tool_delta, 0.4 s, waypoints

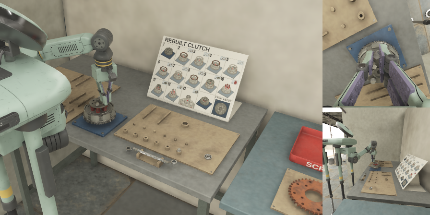R -199 716 1202, 1 100 0, -84 0 -54, 10. Base. Camera 856, 1 53 85, 100 -3 0

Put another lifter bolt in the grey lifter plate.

R438532501500500491498 B500500500
